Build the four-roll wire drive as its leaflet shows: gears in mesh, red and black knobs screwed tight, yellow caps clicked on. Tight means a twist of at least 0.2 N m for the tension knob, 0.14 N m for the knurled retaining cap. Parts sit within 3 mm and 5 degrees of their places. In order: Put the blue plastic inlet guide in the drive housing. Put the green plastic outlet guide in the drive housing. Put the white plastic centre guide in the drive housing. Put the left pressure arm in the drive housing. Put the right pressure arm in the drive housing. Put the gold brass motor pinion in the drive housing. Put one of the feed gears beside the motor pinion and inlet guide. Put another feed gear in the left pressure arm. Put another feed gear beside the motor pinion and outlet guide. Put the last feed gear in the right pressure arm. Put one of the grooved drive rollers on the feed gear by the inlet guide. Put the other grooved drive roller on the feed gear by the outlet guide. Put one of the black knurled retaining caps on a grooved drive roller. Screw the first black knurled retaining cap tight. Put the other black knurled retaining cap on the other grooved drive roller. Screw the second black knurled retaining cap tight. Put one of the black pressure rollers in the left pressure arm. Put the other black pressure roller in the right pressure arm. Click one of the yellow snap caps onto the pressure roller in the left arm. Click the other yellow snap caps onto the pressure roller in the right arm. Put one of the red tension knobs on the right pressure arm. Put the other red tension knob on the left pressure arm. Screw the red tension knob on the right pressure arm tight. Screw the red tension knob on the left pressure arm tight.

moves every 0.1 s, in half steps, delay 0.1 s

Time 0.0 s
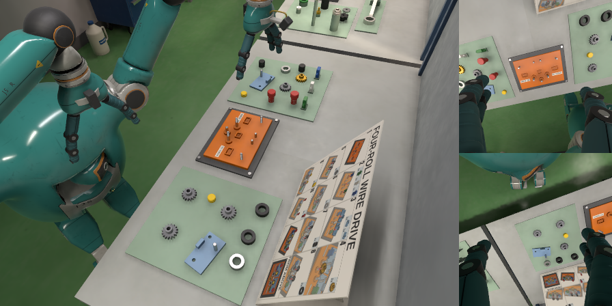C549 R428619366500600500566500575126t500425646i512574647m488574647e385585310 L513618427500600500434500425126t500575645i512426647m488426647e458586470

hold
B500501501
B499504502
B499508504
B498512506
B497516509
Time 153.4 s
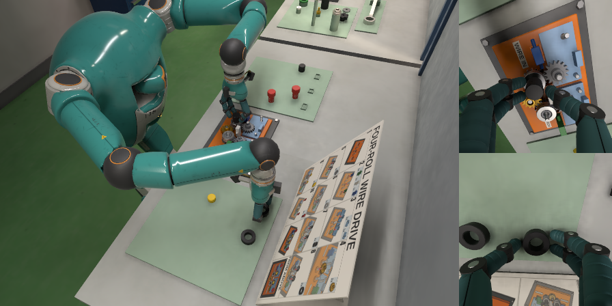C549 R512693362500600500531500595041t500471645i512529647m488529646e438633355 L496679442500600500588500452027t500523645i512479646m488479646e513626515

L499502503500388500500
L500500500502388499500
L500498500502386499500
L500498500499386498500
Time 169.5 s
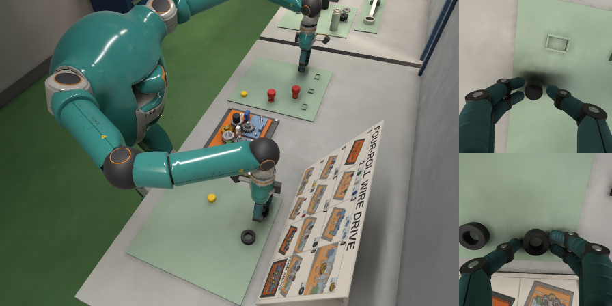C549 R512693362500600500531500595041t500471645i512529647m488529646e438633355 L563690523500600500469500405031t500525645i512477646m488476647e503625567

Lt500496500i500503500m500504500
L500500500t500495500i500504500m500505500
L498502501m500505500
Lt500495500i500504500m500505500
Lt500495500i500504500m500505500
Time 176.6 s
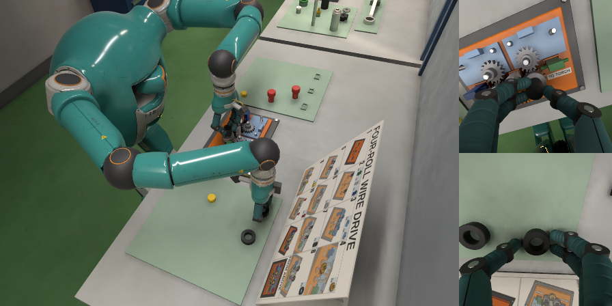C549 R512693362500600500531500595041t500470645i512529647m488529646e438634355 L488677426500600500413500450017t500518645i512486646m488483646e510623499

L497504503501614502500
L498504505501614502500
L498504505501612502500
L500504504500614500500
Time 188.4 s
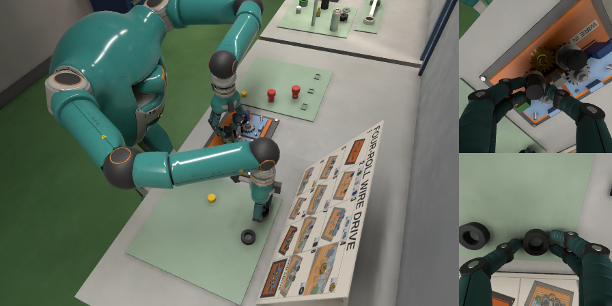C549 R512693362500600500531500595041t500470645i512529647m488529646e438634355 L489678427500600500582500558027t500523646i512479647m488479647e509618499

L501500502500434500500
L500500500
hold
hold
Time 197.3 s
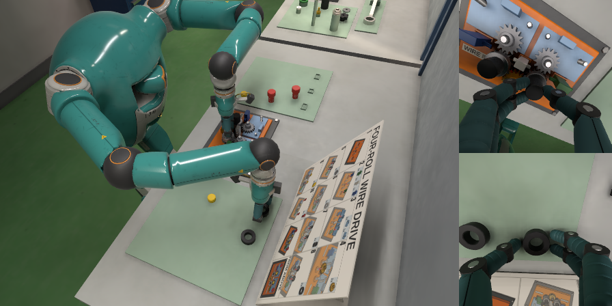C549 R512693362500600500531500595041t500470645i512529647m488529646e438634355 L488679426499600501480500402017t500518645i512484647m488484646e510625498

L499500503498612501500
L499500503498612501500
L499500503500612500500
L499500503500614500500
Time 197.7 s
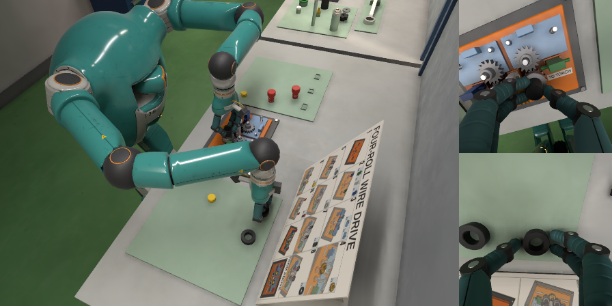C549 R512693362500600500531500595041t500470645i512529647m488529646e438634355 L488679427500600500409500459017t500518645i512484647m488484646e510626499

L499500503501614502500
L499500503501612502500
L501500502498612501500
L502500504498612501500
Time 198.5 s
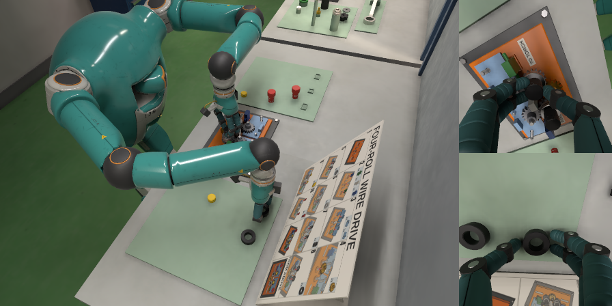C549 R512693362500600500531500595041t500470645i512529647m488529646e438634355 L488679427499600500461500592017t500518645i512484647m488484646e510628499

L503500501500604500500
L503500501500566500500
L500500500
L500500500501504502500
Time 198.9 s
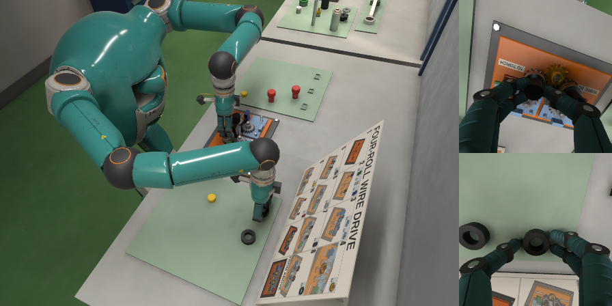C549 R512693362500600500531500595041t500470645i512529647m488529646e438634355 L488679427500600500520500598017t500518645i512484647m488484647e510628499

hold
hold
L500500500500498500500t500492497i500506498m500507498
L500500500500488500500t500497499i500502499m500502499
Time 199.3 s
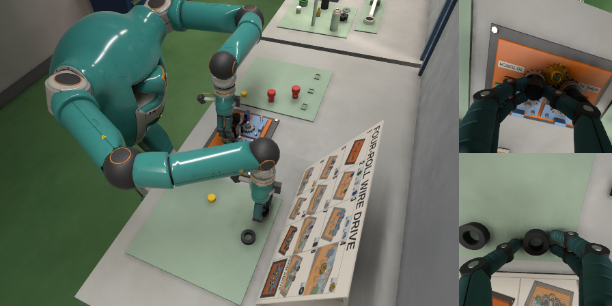C549 R512693362500600500531500595041t500470645i512529647m488529646e438634355 L488679427499600500520500598017t500518645i512484647m488484647e510628499

L500500500499450498500t500501500i500499500m500499500
L500500500501410497500t500502500i500498500m500498500
L500500500502392499500t500503500i500497500m500497500
L498500501500386500500t500503500i500497500m500497500
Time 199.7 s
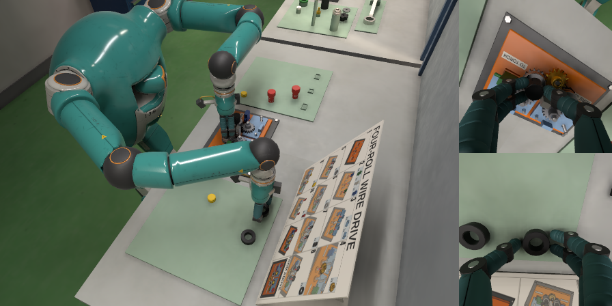C549 R512693362500600500531500595041t500470645i512529647m488529646e438634355 L488679427500600500474500597021t500520645i512482647m488481647e510628499

L498500501500386500500i500497500
L499500498502386499500i500497500
L499500498502386499500i500498500m500499500
L499500498500388500500i500499500
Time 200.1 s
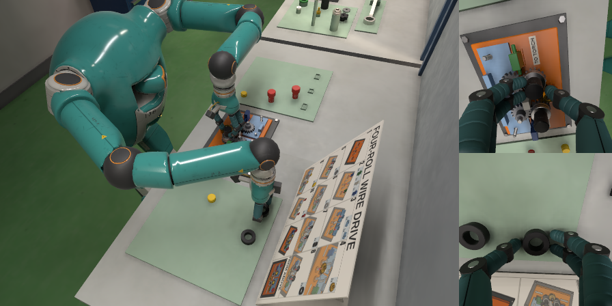C549 R512693362500600500531500595041t500470645i512529647m488529646e438634355 L488679427499600500410499544026t500522646i512478647m488479647e510627499

L500500500500388500500
L500500500502388499500e500488500
L501500497502388499500
L501500497501386497500
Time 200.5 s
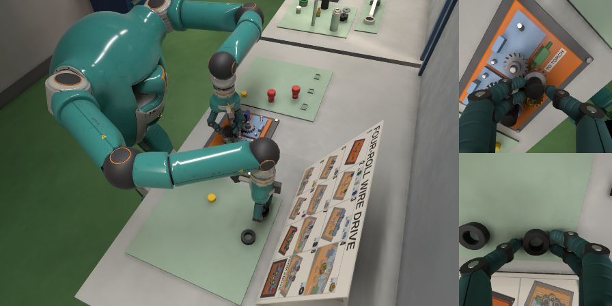C549 R512693362500600500531500595041t500470645i512528647m488529646e438634355 L488679427499600500408499462027t500522646i512478647m488479647e510626499

L502498499501386497500
L500500500500388500500
L500500500500386500500
L500500500502386499500
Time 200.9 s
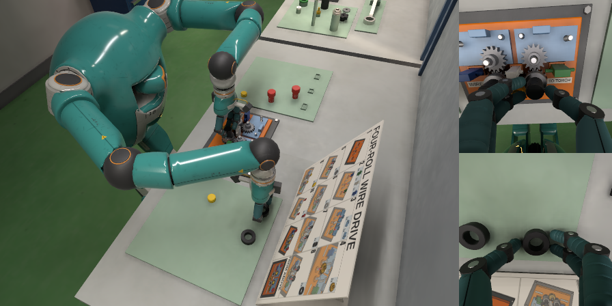C549 R512693362500600500531500595041t500470645i512529647m488529646e438634355 L488679427499600500468500405027t500522646i512478647m488479647e510625499

L502500499502386499500
L502500499500386500500
L502500499499386498500
L501500502501388497500
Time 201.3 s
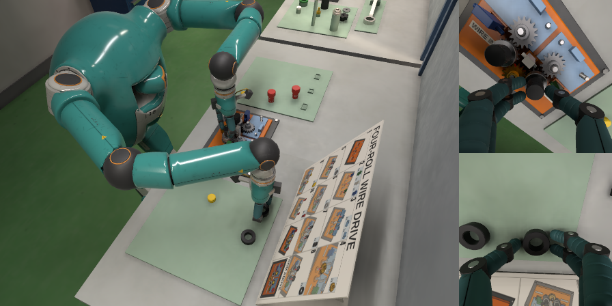C549 R512693362500600500531500595041t500470645i512529647m488529646e438634355 L489679427499600500551500414027t500522646i512478647m488479647e510623499

L501500502502388499500
L500500500500394500500
L500500500500434500500e499488503
L500500500500476500500
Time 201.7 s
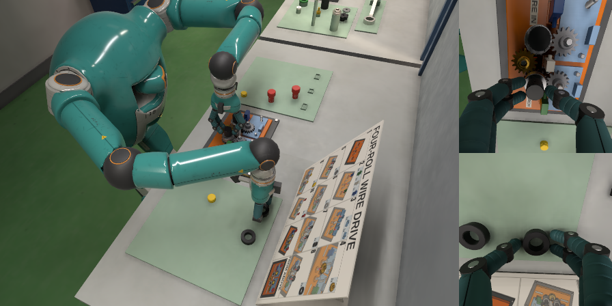C549 R512693362500600500531500595041t500470645i512529647m488529646e438634355 L489679427500600500597500475027t500522646i512478647m488479647e510622499

hold
hold
L501500502500502500500t500496500i500505500m500505500
L500500500500504500500t500495500i500506500
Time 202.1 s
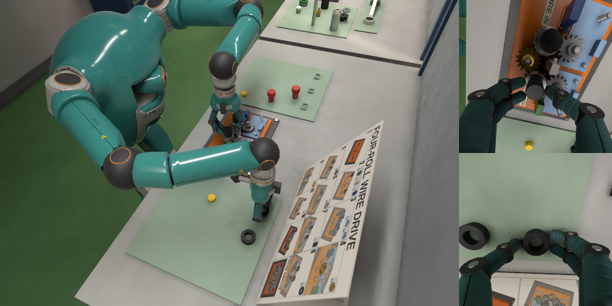C549 R512693362500600500531500595041t500470645i512529647m488529646e438634355 L489679427500600500598500479027t500522646i512478647m488479647e510621499

L500500500500504500500t500495500i500506500m500506500
L500500500500512500500t500500499i500506500m500506500
L500500500500552500500t500501500i500506500m500501500
L499500498500594500500t500491497i500506497m500506497
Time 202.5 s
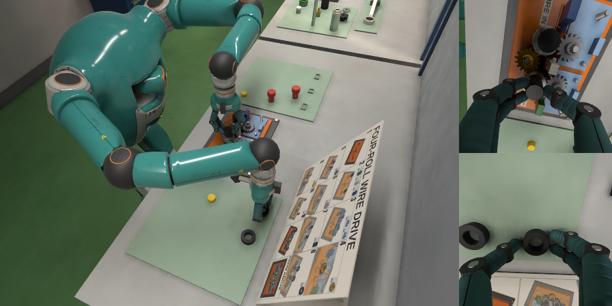C549 R512693362500600500531500595041t500470645i512529647m488529646e438634355 L489679427500600500595500469019t500520646i512484648m488483648e510622499

L499500498500612500500t500482493i500511495m500511495
L499500498499616503500t500478491i500514493m500514494
L499500498499618503500t500478490i500516493m500515494
L498500501500618500500
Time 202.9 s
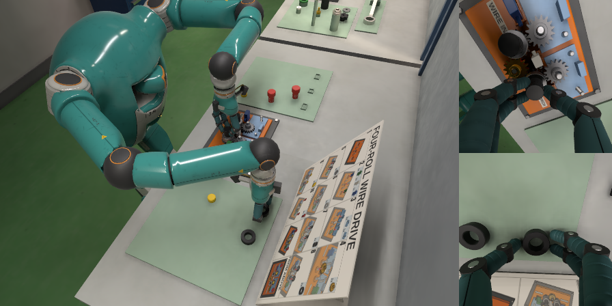C549 R512693362500600500531500595041t500470645i512529647m488529646e438634355 L489679427499600500541500409016t500517645i512485647m488485646e510624499

L498500501500620500500
L498500501498612501500i500516493
L498498501498584501500
L498498501500558500500
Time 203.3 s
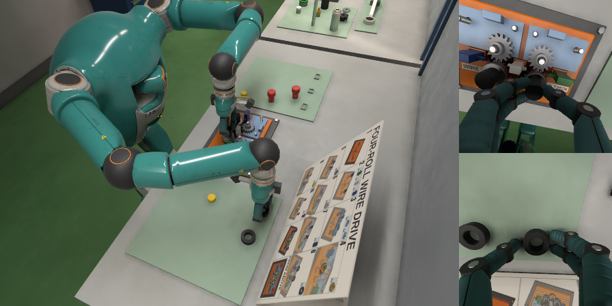C549 R512693362500600500531500595041t500470645i512529647m488529646e438634355 L488679427499600500459500409015t500517645i512485647m488485646e510625499

L498500501500544500500
L499498503500540500500
L499498503500540500500
L499500503500540500500
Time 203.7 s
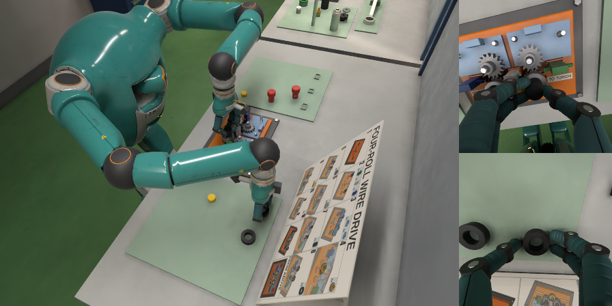C549 R512693362500600500531500595041t500470645i512528647m488529646e438634355 L488679427500600500431500427016t500517645i512485647m488485646e510626498

L499500503501540502500
L499498503501540502500
L499498503500540500500
L499500503498540501500
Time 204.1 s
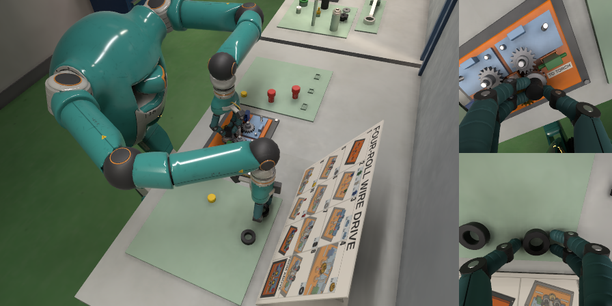C549 R512693362500600500531500595041t500470645i512529647m488529646e438634355 L488679427500600500413500452016t500517645i512485647m488485646e510626498

L499500503498542501500
L499498503500540500500
L499498503500530500500
L500500500500494500500
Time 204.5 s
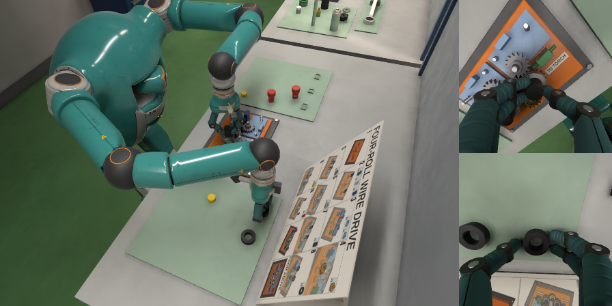C549 R512693362500600500531500595041t500470645i512529647m488529646e438634355 L488679427500600500402500479015t500517645i512485647m488485646e510627499

hold
hold
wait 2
Rt500504500i500496500m500496500 Lt500484493i500512495m500512495
R500502500t500505500i500495500m500495500 L500498500t500495498i500504499m500504499
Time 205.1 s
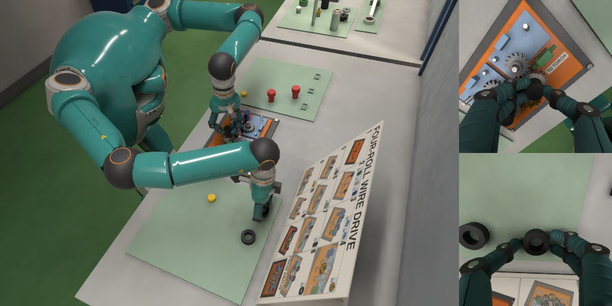C549 R512693362500600500531500595041t500471645i512528647m488529646e438634355 L488679427500600500404500473015t500517645i512485646m488485646e510627498

Ri500495500 Lt500501500i500499500m500499500
Rt500505500i500495500m500495500 L500494500t500502500i500498500m500498500
Rt500501500i500499500m500499500 L500482500t500503500i500497500m500497500
Rt500505498i500496499m500496499 L500466504t500503500i500497500m500497500
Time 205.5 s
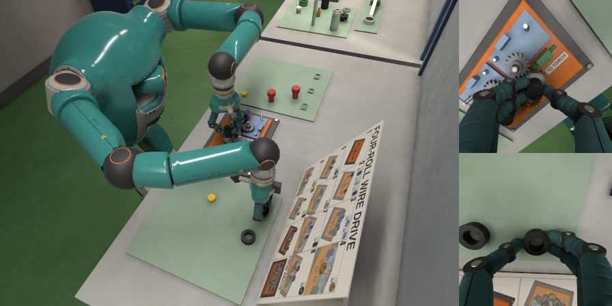C549 R512693362500600500531500595033t500474646i512524647m488525647e438634355 L488678427500600500404500473021t500520645i512482647m488482647e510626498

Rt500510497i500493498m500493498 L506448524500498500500
Rt500514496i500490497m500490497 L512438549500496500500t500501500i500498500m500498500
Rt500513496 L520454583500492500500
Rt500513496i500490497m500490497 L525480606500488500500i500499500
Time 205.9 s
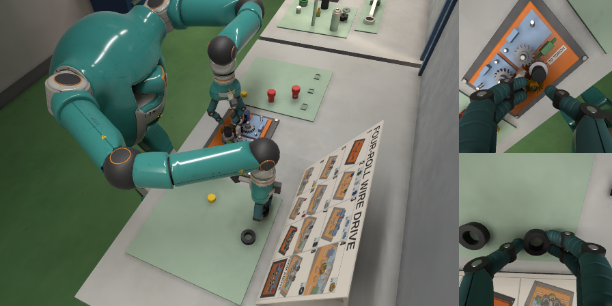C549 R512694362500600500531500595031t500476645i512524646m488524646e438634355 L490667434500600499404500471025t500522645i512480647m488480647e512620509

L528496616501486502500m500499500
R500498500 L528498616501486502500
R500484500 L528500616503484501500
R500462500 L528502616502484499500t500501500e480490623
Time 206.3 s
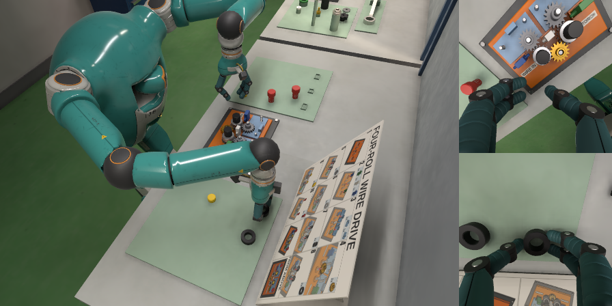C549 R512693362500600500531500595031t500476645i512524646m488524646e438633355 L496666459500600499408499461026t500522645i512479647m488479647e513621535

R500432500 L528504616502486499500
R499412507 L525512611501488502500
R497412534500504500500 L518546584501490502500
R494426568500508500500 L512578554502494499500
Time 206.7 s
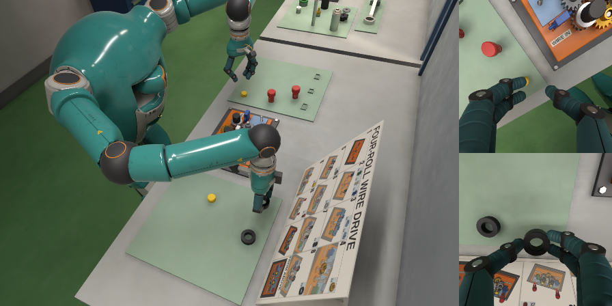C549 R512676365500600500532500595031t500476645i512524646m488524646e438626356 L502670485500600499413499451027t500523645i512479647m488478647e505620560

R492458595501510502500 L506578526
R490484611501510502500e519486518 L503556507
R488496616500512500500 L500530500
R487498618500514500500
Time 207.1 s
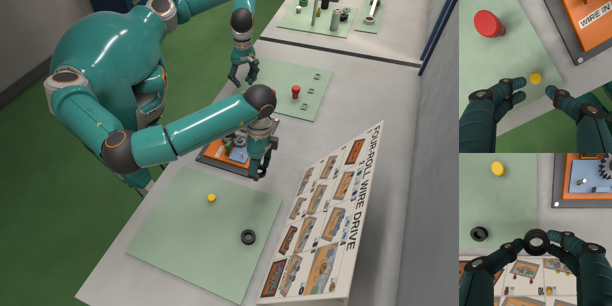C549 R510670388500600499540501592031t500476645i512523646m488524646e442622359 L503683488500600500413500451027t500523645i512479647m488478647e504626564

R487500618503514501500
R489500618503514501500
R491500617500514500500
R488500616500512500500e540492555
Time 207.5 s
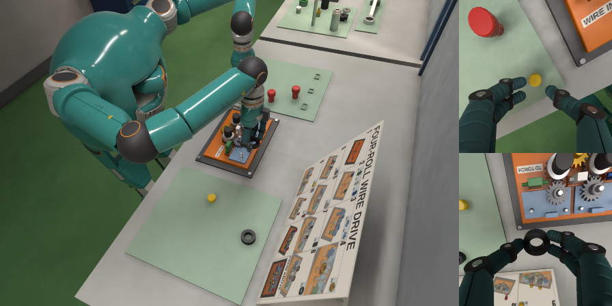C549 R508670411500600500548500588031t500476645i512523646m488524646e450623368 L503683488500600500413500451027t500523645i512479647m488478647e504625564

R487502614501510502500e537492556
R490504604502508499500
R493516575
R496522543
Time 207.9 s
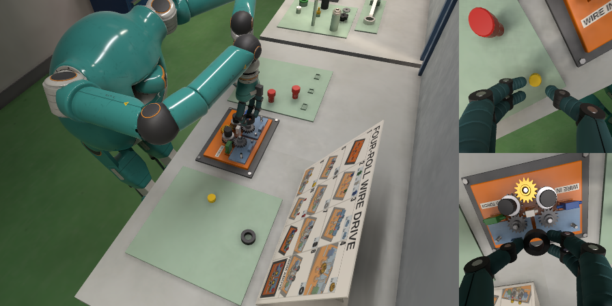C549 R506671434500600499554500584031t500476645i512524646m488524646e457622380 L503683488500600500413500451027t500523645i512479647m488478647e504625563

R499518518
hold
L500500500
hold
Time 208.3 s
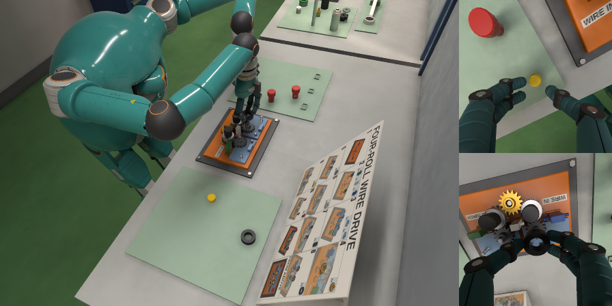C549 R505674438501600500554500584031t500476645i512523646m488524646e458624381 L503683488500600500413500451027t500523645i512479647m488478647e504625564

R500502500 L500504500t500499500m500501500
R500514500 L498524501
R500528500 L496544502501498502500
R500534500 L498548501e502516499
R500530500 L500540500500500500500
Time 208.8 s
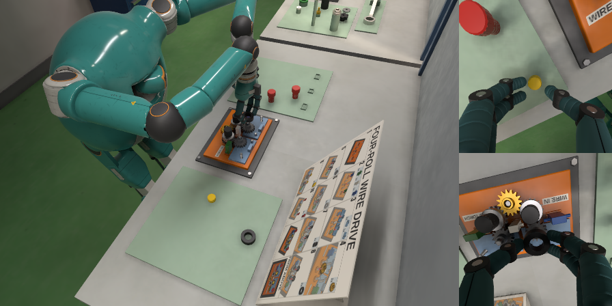C549 R505678438500600500554500584031t500476645i512523646m488524646e458627381 L502689488499600500414499450026t500522645i512479647m488479647e505628563

R500524500 L500524500
R498520501
R500518500 Lm500499500
R501520497
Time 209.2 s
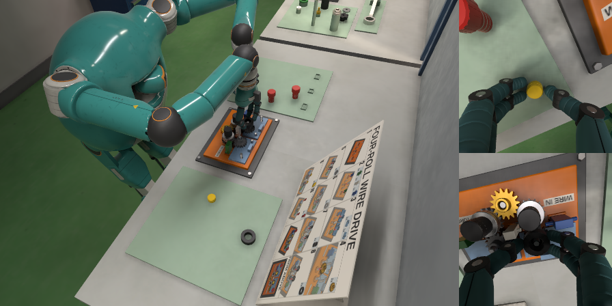C549 R505684438501600500554500584031t500476645i512523646m488524646e458629380 L502693488500600500413500450025t500522645i512479647m488479647e505629563

R501514497
R500504500
hold
hold
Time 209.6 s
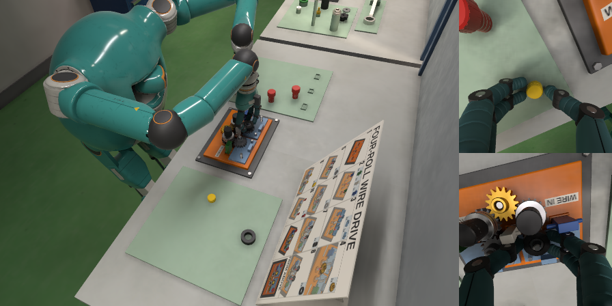C549 R505686438501600500554500584031t500476645i512523646m488524646e458630380 L502693488500600500413500450025t500522645i512479646m488479646e505629563

Rt500510497i500493498m500492498 L498502501i500499500
Rt500503499i500498499m500497499 L500500500
R500498500t500499500i500501500m500501500 Lt500501501
R500494500t500498500i500502500m500502500
R499480498t500497500i500503500m500503500
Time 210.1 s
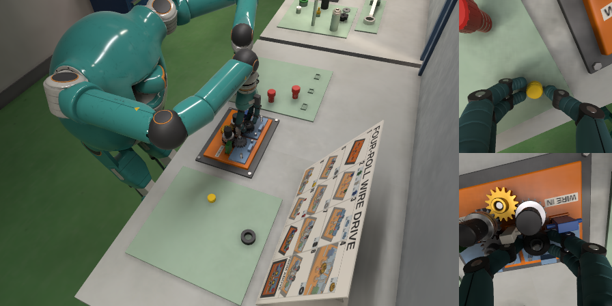C549 R505685438501600500554500584034t500474645i512525646m488525646e458630380 L502693488500600500413500450026t500522645i512479646m488479647e505629563

R500466489500502500500
R499458457500508500500t500498500
R499460420500516500500i500501500e467474449
R497476390500524500500t500499500i500501500m500501500e454480433 Lt500501500
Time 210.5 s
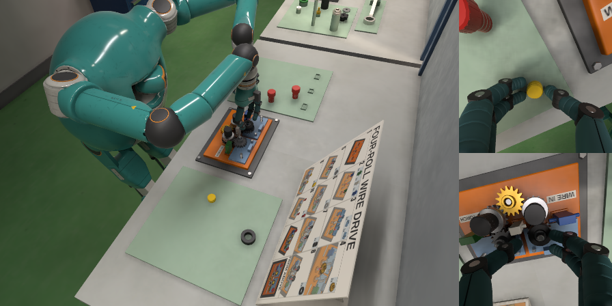C549 R505678432501600500558500582039t500471645i512527646m488528646e454626374 L502693488499600500413499450026t500522646i512479646m488479647e505629563

R496492378500530500500
R494500372501536502500
R495500374501538502500 L500500500
R496500373498542501500
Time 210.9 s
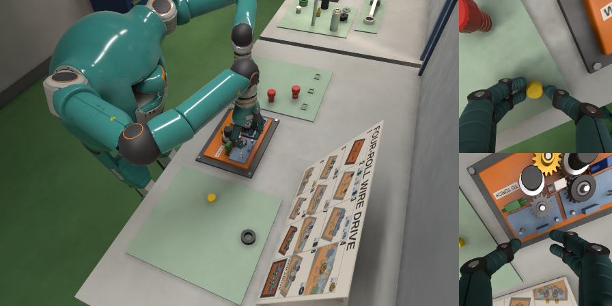C549 R504676405500600500576499566040t500471645i512528646m488528646e442625360 L502693488499600500413499450026t500522646i512479646m488479647e505629563

R496500373498544501500 Lt500501500
R496500373500542500500e454492463
R496502372500540500500e458494468
R496500373500538500500e466496475
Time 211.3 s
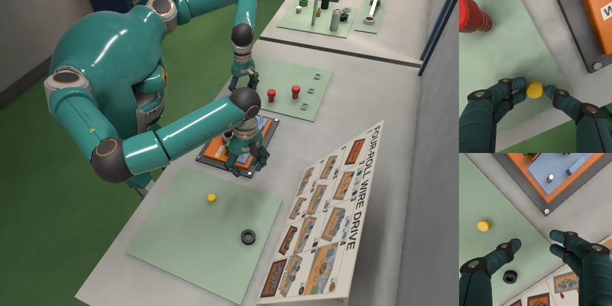C549 R503676377500600500592500538040t500471645i512528646m488528646e432624351 L502693488500600500413499450027t500523646i512479646m488479647e505629563

R496500373500536500500e475498482
R498504377498530501500e480500489
R496516387498524501500e486506493 Lt500499500
R497532425
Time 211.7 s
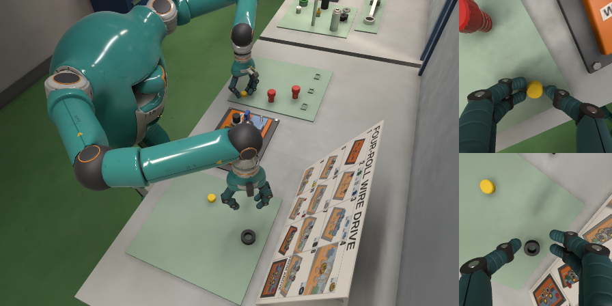C549 R502677347499600500599500512040t500471645i512528646m488528646e428625348 L502693488500600500413500450027t500523646i512479646m488479647e505629563

R499540466499504498500
R501530493
hold
hold
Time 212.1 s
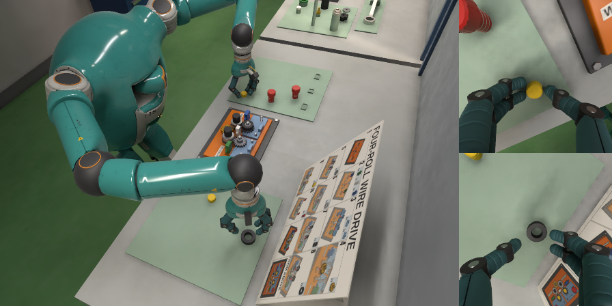C549 R502683343500600500599500510040t500471645i512528646m488528646e427628348 L502693488500600500413499450026t500522646i512479646m488479647e505629563

R500500500
R500504500
R500522500
R501542502
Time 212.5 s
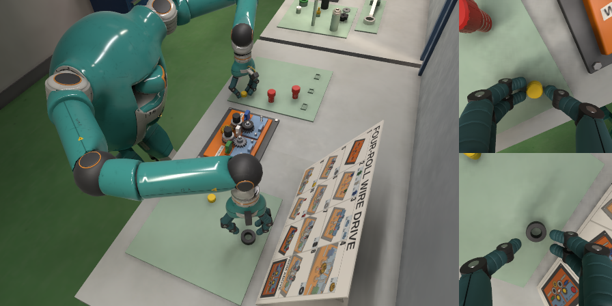C549 R502684343500600500599500510040t500471645i512528646m488528646e427628348 L502693488500600500413500450026t500522645i512479646m488479647e505629563

R501550502
R500542500
R497526499
R500508500
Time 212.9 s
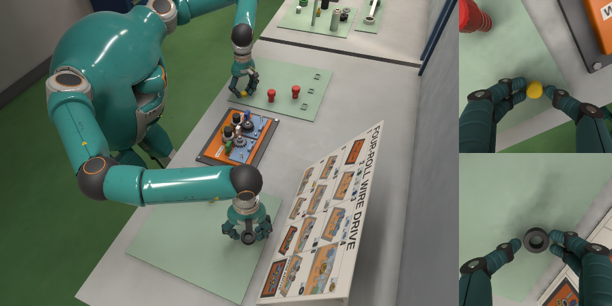C549 R502693343500600500599500511040t500471645i512528646m488528646e427633348 L502693488500600500413499450026t500522645i512479646m488479647e505629563

hold
hold
Rt500504500i500496500m500495500
R499502498
Rt500505500i500496500
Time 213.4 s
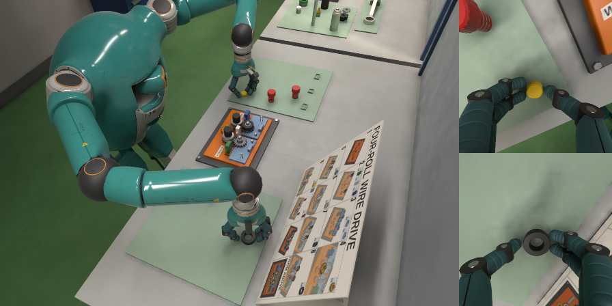C549 R502693343500600500599500511037t500472645i512526646m488526646e427633348 L502693488500600500413500450026t500522645i512479646m488479647e505629563

Rt500504500i500496500m500495500
Rt500499500i500496500m500500501
Rt500502500i500499500m500499500 L500500500
Rt500507498i500496499m500495499
Rt500513496i500493498m500492497
Rt500514496i500491497m500491497
R500502500i500490497m500490497
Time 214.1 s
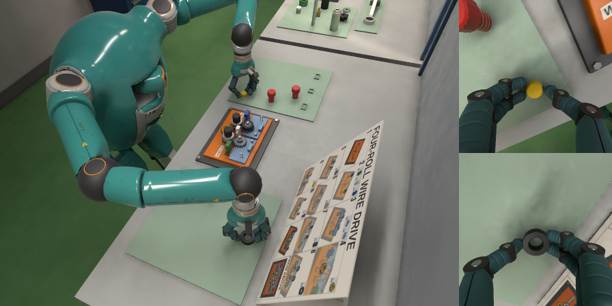C549 R501694343500600500599500511030t500476645i512523646m488523646e427633348 L502693488500600500413499450026t500522645i512479646m488479647e505629563

hold
R500500500
R500484500
R500462500
R502428499
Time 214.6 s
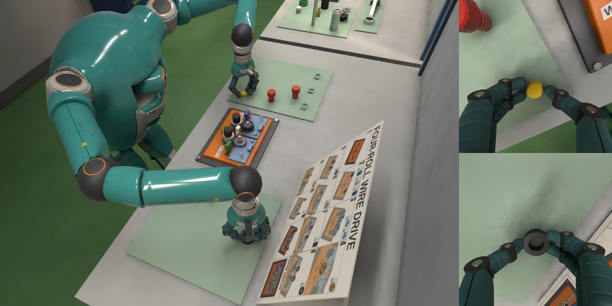C549 R501690343500600500599500511030t500476645i512523646m488523646e427631347 L502693488500600500413499450026t500522645i512479646m488479647e505629563

R501406508500496500500e504452505
R497410540498486501500
R495430576498476501500
R496460604501468502500
